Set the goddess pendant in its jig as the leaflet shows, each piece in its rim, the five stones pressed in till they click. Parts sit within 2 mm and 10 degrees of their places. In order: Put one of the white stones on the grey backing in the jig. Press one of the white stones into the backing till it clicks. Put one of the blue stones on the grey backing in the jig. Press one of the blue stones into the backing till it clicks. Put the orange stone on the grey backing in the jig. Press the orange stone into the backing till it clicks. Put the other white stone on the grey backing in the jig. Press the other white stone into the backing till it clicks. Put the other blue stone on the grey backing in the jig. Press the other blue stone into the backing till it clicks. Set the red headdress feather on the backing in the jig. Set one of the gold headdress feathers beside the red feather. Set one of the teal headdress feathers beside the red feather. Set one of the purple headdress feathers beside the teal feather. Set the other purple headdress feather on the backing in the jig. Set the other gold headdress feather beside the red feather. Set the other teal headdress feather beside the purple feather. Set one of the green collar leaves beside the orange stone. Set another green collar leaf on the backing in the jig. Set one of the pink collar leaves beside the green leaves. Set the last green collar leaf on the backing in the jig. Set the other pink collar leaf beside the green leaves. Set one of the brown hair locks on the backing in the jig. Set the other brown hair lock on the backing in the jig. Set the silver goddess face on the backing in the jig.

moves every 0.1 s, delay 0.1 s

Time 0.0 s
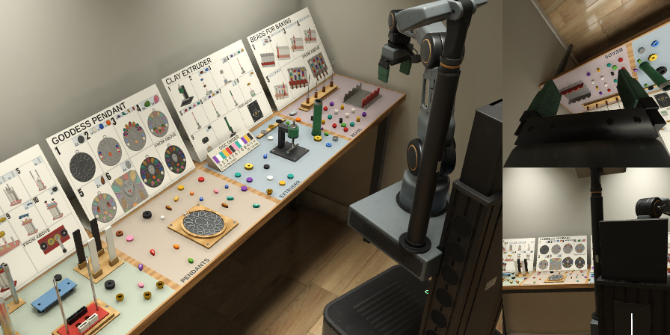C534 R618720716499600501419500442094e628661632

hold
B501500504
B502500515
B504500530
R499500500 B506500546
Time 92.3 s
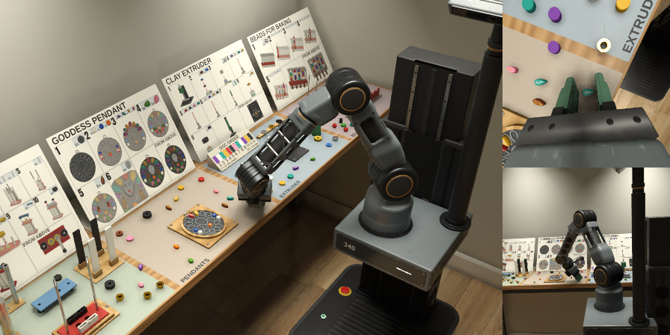C534 R502770606506582556599500490030e559670588

R500500500500501501490
R500500500
R500500500500500500500
hold
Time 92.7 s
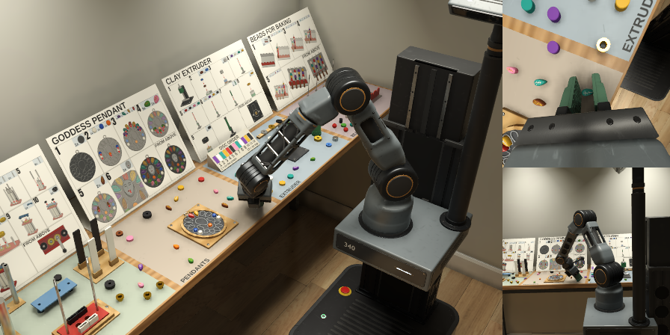C534 R502770606505582556599501489021e559670588

hold
R500500500500500500497
R500500500500500500496
R500500500500500500508
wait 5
R500495500
R499489499
R494480497500498500500
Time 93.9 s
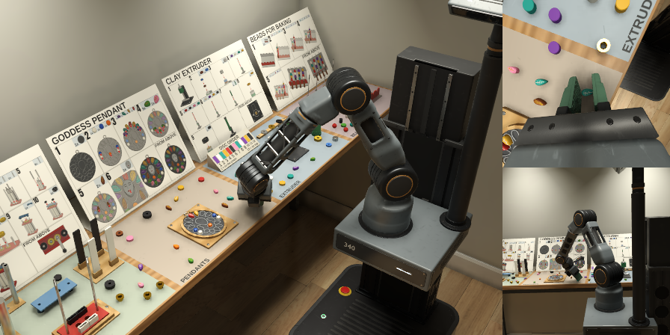C534 R501768606505582556599501489021e560669588

R486476494500496500500
R473478487501494500500
R461485481501491500500
R451494476500487500500
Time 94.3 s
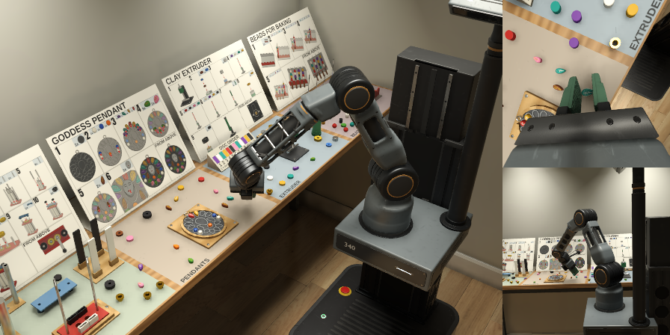C534 R491759601500582557600501499021e559670586

R445498474500485500500
R442500472500485500500
R442501472500485500500
R447502475500486501500
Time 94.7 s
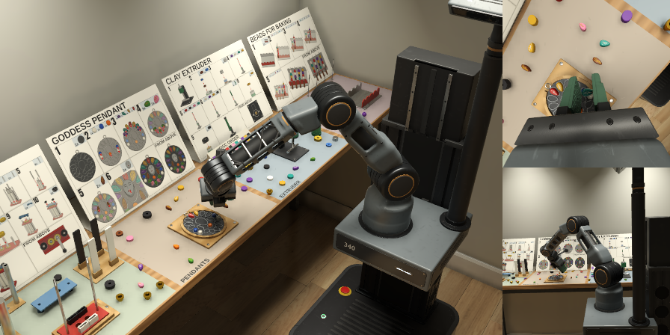C534 R467758589489582556598500520021e546680581

R455504479500488501500
R468508484500491501500
R480512490500494501500
R491511496
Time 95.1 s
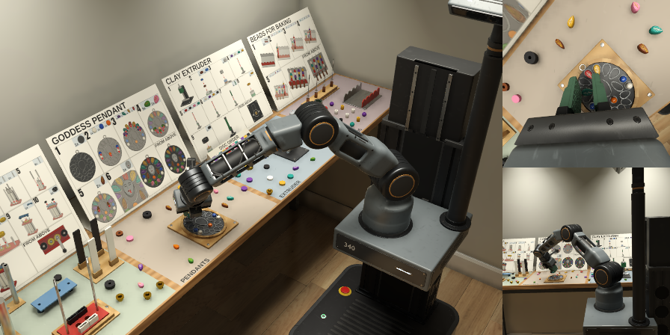C534 R453761581481582554594500533021e537690577

R497508499
R500505500
hold
hold
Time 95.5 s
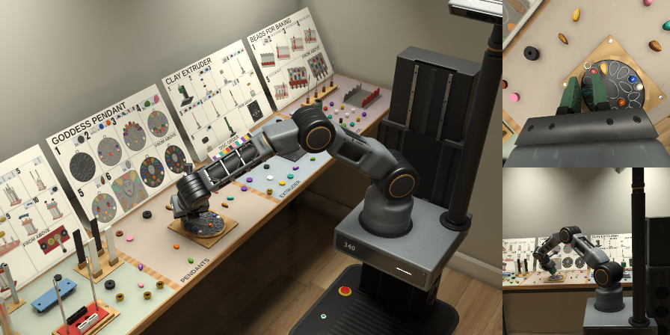C534 R452764581480582554594501533021e537691577

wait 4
R500503500499501500500
R500506500
R500506500
R500505500
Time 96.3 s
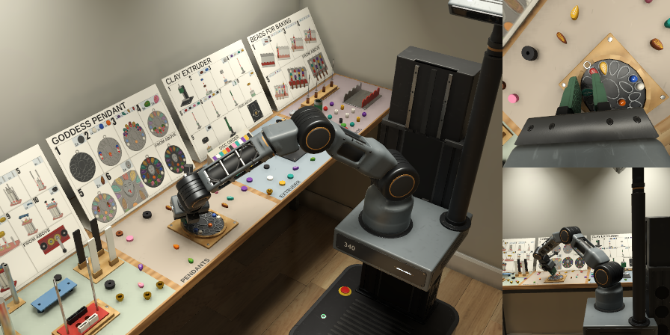C534 R452765581481582553595501532021e536692577

R500504500
R500503500500500500510
R500502500500500500503
R500501500
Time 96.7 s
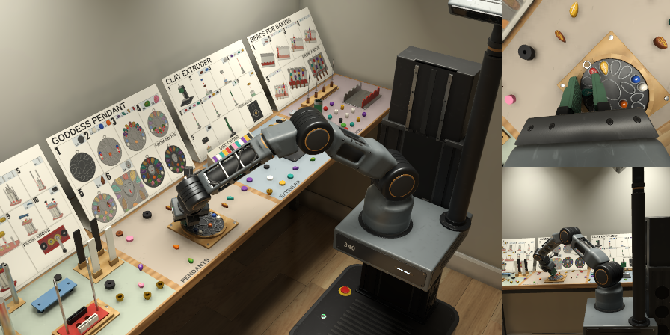C534 R452767581481582553595501533021e536692576

hold
hold
hold
hold
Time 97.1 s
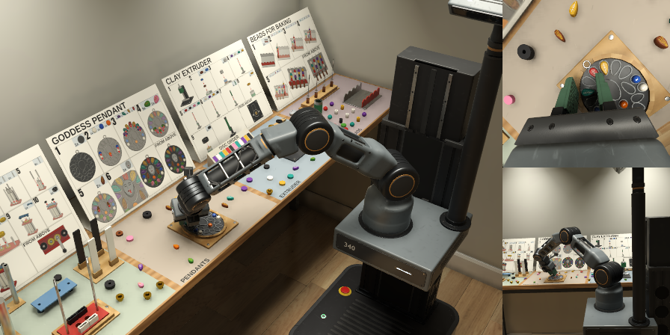C534 R452767581481582553595501533031e536692576

hold
hold
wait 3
R500495500
R500490500
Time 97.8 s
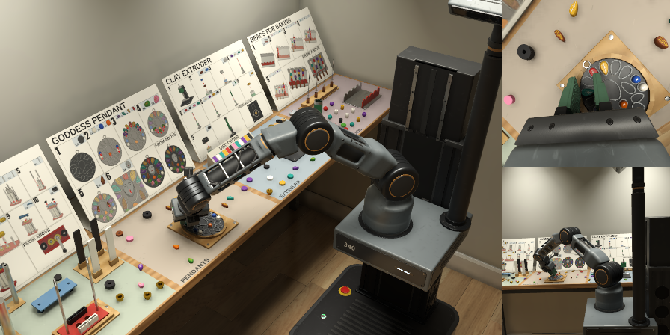C534 R452766581481582553595501533024e536692577

R501483501
R504480503500500500514
R511485510499500500500
R520493518499500499500
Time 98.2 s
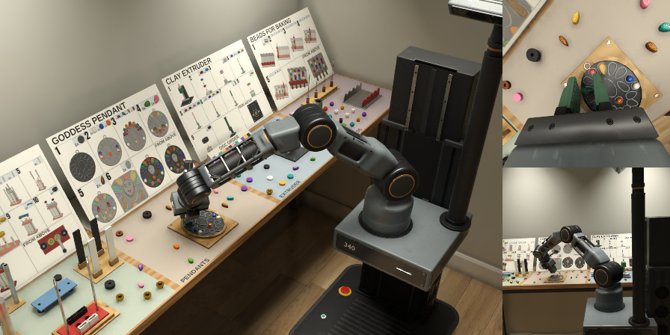C534 R453760582481583553595501533025e539687578

R530497527498500499500
R538499535498500499500
R543500539498500499500
R545500540497500499500
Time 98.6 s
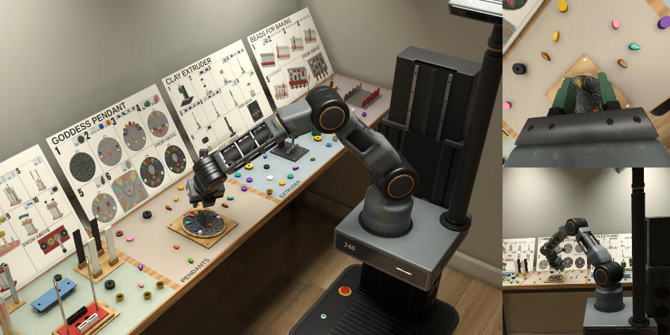C534 R467759595482584551594501533038e551675586

R545500539497500499500
R545500540498500499500
R545500540498500498500
R545500540497500498500
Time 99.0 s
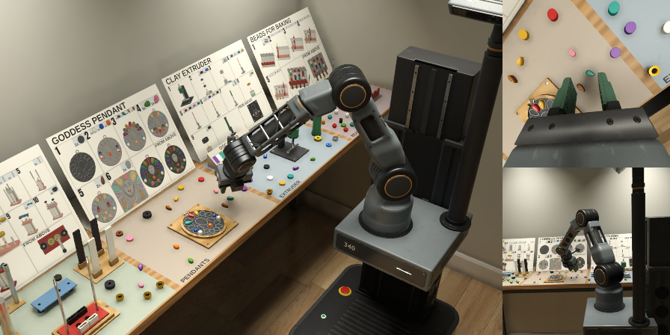C534 R486759612482586547594501533038e565666593

R545500541
R544500540498500499500
R544500540498500499500
R544500540498500499500
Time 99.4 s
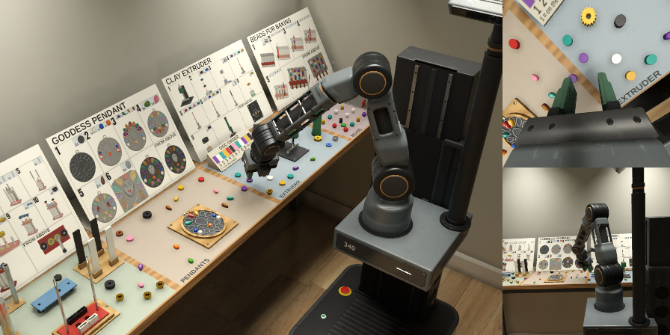C534 R505759630483588544594501533038e580662598

R545500541498500499500
R543500539497500498500
R540503536
R534506531499500499500
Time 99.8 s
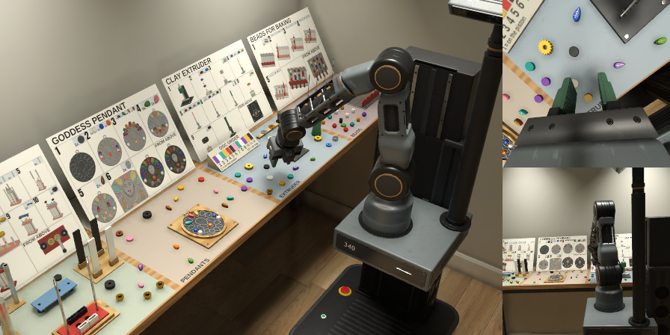C534 R523759648484590540594501534038e589660598

R524510523499500499500
R515514514
R507513506
R502509502
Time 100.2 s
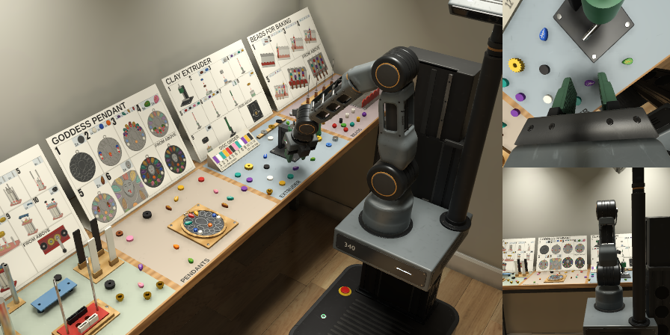C534 R533764656485591539594501534038e588660600

R499505501
R499503500
hold
R500501500
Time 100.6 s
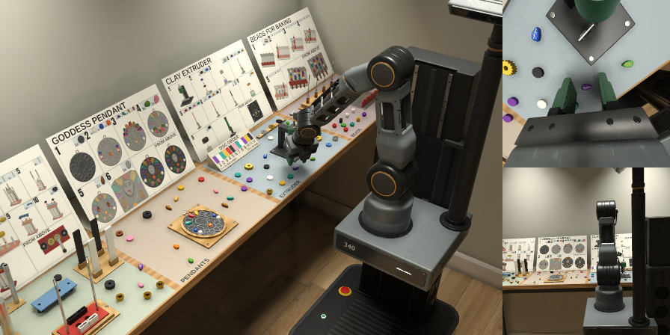C534 R533767656485591540594501534038e587661601

hold
hold
hold
R498501502500500500492
R497502503500499500500
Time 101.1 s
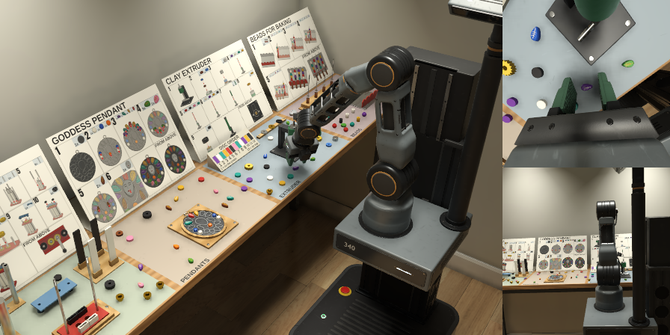C534 R533767656485591540594501534038e587661602

R497504503
R499505501
R500506500
R500506499
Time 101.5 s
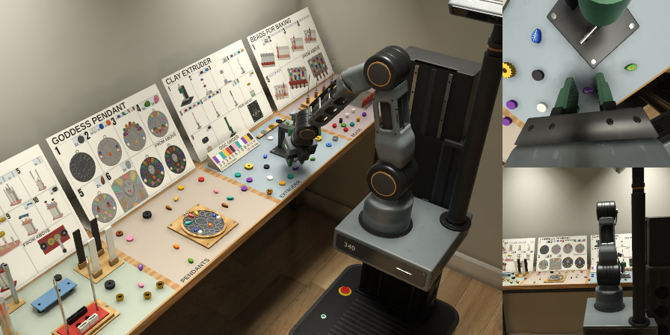C534 R532769657485591539594501535030e585661603

R500505500
R500503500
hold
hold
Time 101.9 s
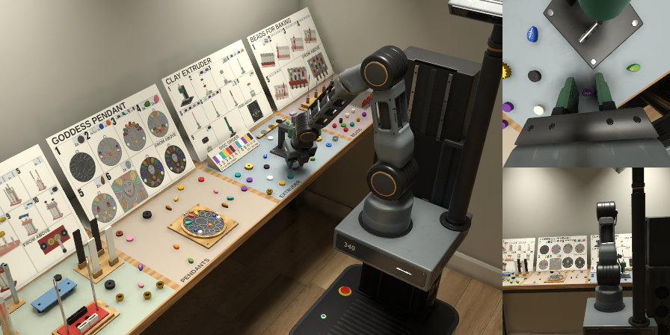C534 R532770657485591539594501535030e584661604

R500500500500500500490
hold
hold
hold
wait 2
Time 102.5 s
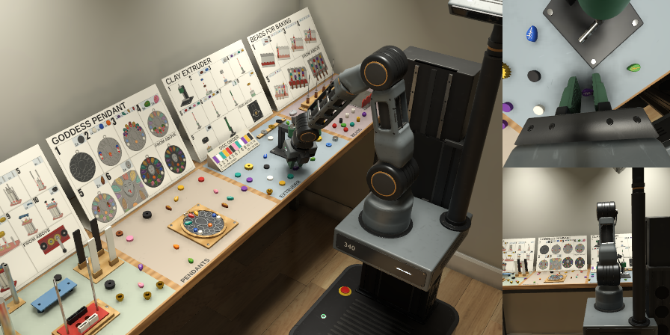C534 R532770657485591539594501535021e584661604

hold
R500500500500500500497
R500500500500500500496
R500500500500500500508
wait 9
R500495500
R499489499499500501500
R495481495
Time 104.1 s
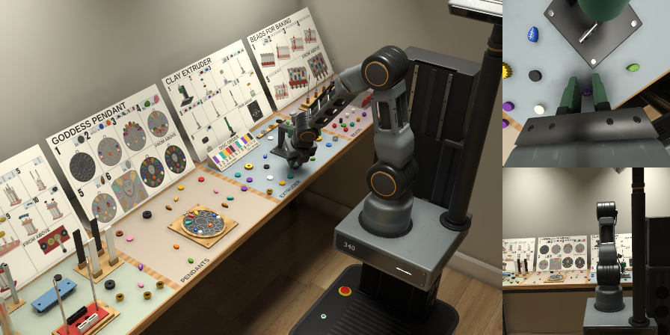C534 R531768657484591539594502535021e585661603

R490476490500498500500
R479478479500496500500
R468485470500495500500
R459493462500493500500
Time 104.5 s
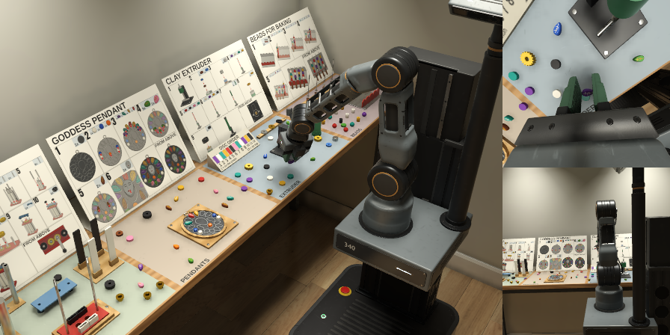C534 R523760649482591538592502539021e589660598

R454498457500492500500
R453500454500492500500
R453501454499492500500
R452501454499492500500
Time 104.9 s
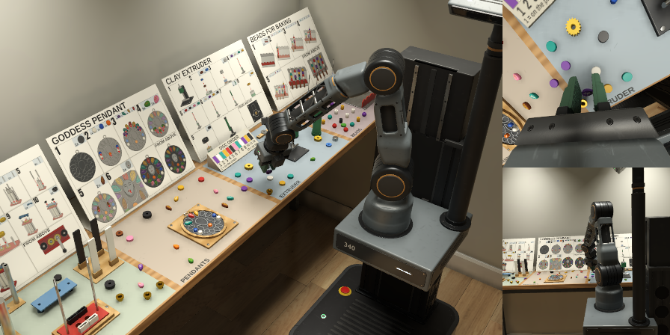C534 R501759627478591536586501550021e580662598

R452501454500492501500
R452500453500492501500
R453500454499492500500
R452501454499492500500
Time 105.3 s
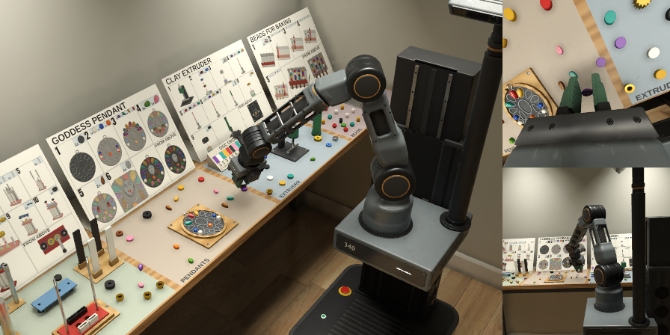C534 R484759609475591533581501559021e567666594

R452501454500492501500
R452500453500491501500
R453500455500492501500
R457502459499493500500
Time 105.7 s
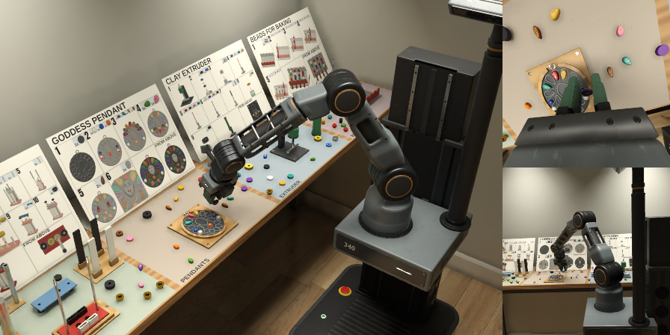C534 R462758587470591530572501569021e553674587

R463504464500493500500
R474508475500495501500
R484511485500497501500
R492511494
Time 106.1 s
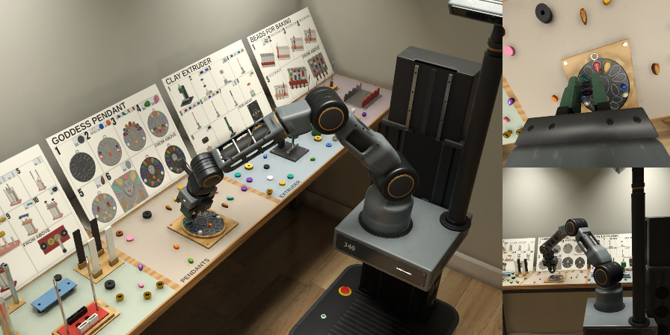C534 R453761577468591528568501573021e544682582

R498509498
hold
hold
hold
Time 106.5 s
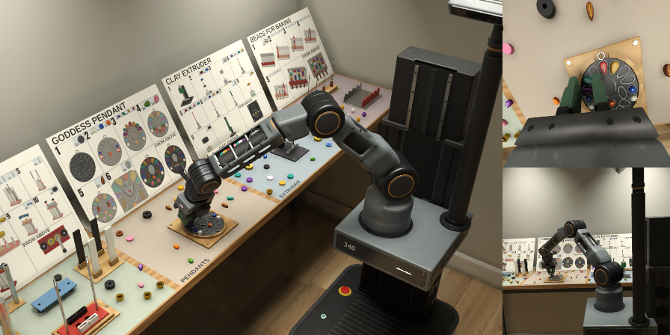C534 R452763577468591528568501573021e543683581

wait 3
R500505500
R500509500
R500509500
R500506500
R500504500
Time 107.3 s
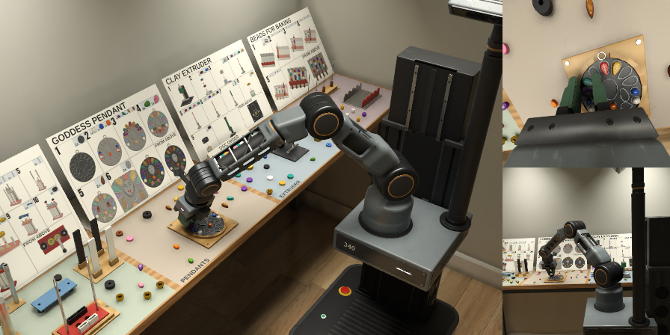C534 R452767577468591528568501573021e542684581

R500502500500500499510
R500502500500500499503
hold
hold
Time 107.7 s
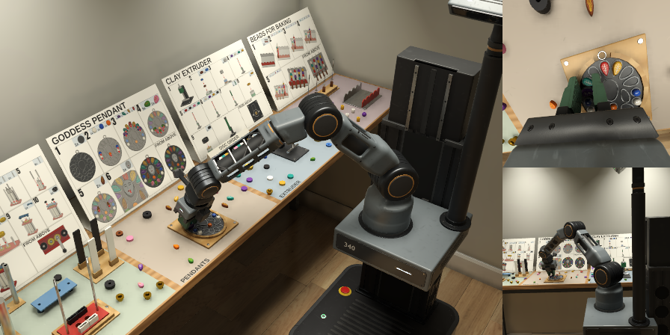C534 R452767577469591528568501573021e541684581

hold
hold
hold
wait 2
R500495500
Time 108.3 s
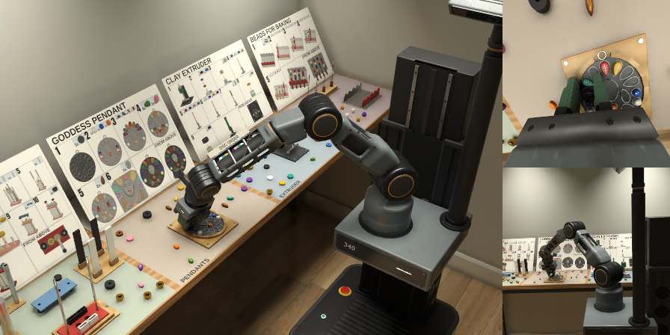C534 R452768577469591528568501573024e541684581

R500489500500499501500
R499482499
R497480496500497501514
R490484486502491502500
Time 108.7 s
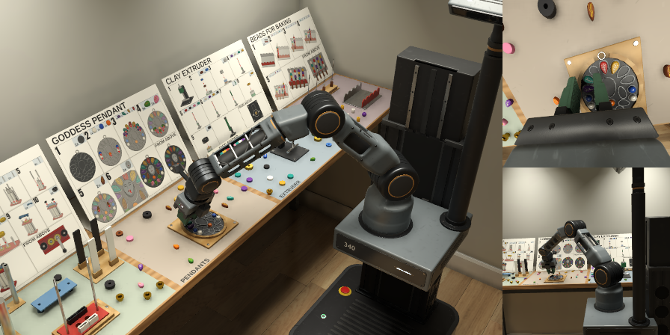C534 R452761576467591527566502575024e543682581

R481491475504484505500
R472496462505476508500
R465498452505469510500
R461498446505465512500
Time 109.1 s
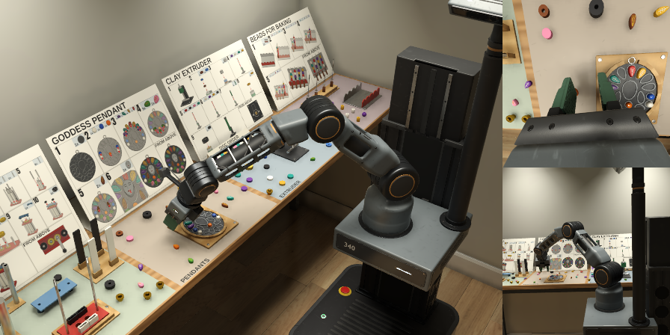C534 R441758561450585519538502593038e541686576

R461499445503465514500
R465501449501467513500
R470504456500471511500
R478509469499479509500
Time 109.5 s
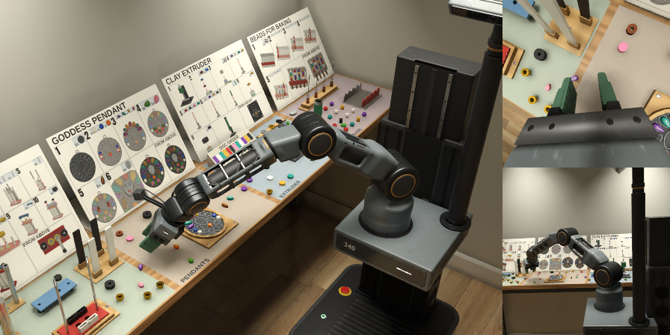C534 R426759539433574493491501600038e535696571

R487513482499487506500
R494512492
R498510498
R500505500
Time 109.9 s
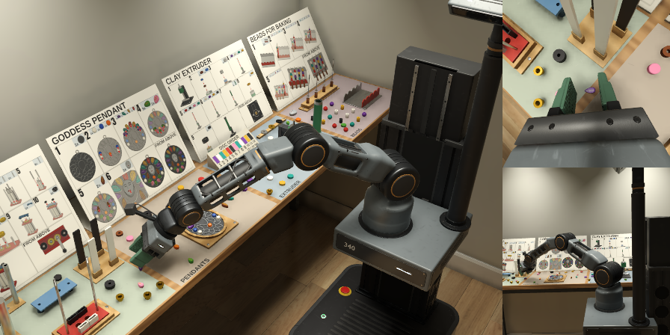C534 R423763534430570485480501598038e532700570

R500504500
hold
hold
R500500500
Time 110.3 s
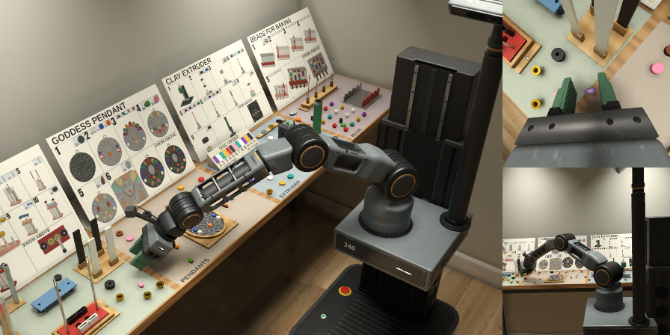C534 R423765534430570485480501598038e532701570

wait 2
R499505501500501500492
R498509502500502500500
R499510501
R500507500
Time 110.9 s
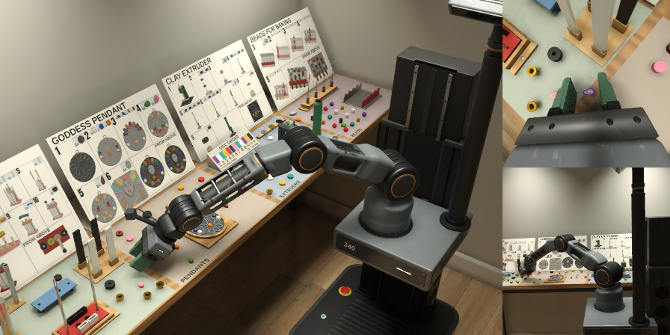C534 R422767535430570486482501598031e531703570

R500505500
R500503500
R500501500
hold
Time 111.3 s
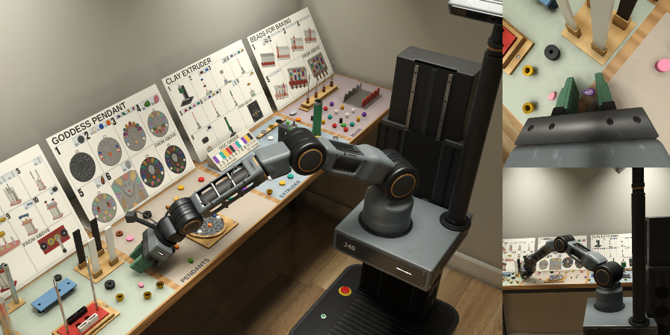C534 R422769535430570486481501598030e531703570

R500500500500500499490
hold
R500500500500500500500
R500500500
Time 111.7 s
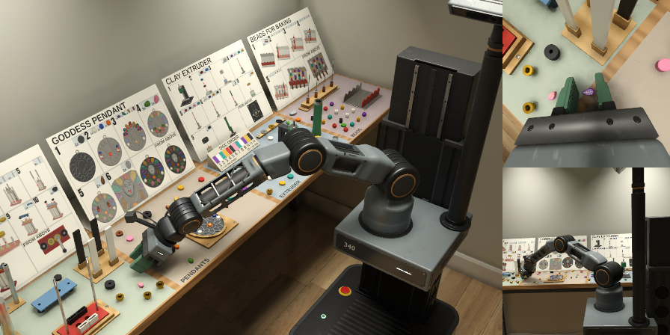C534 R422769535431571486481501598030e531703570

hold
hold
hold
R500500500500500500497
R500500500500500500496
R500500500500500500508
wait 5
R500495500
R501489501
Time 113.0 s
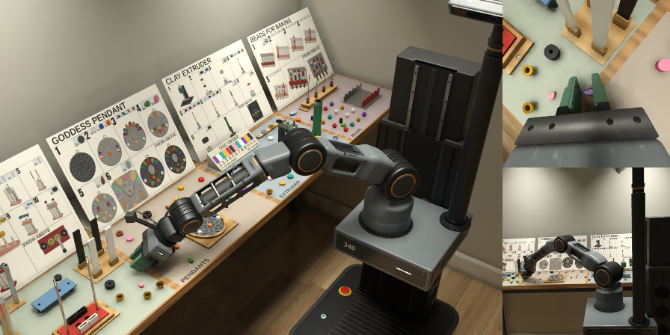C534 R422769535431571486481501598021e531703570

R504480506500502500500
R509476512500505500500
R517478523500509500500
R525485534500512500500
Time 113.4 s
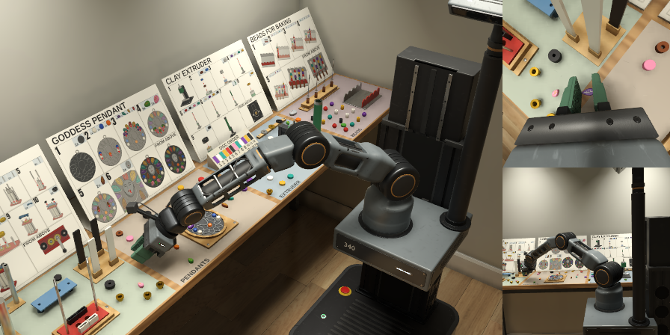C534 R425760538430570489486501599021e536694572

R532492543500516500500
R537498548500518499500
R539500551500520499500
R539501552500520499500
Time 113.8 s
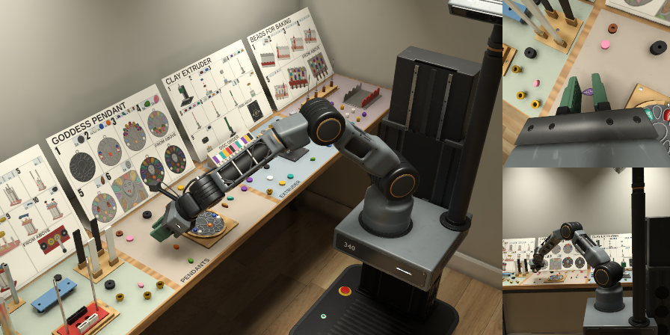C534 R441757560430571508514502599021e546680578

R539501551501520499500
R539501550501519500500
R535502546500517500500
R530504540500515499500
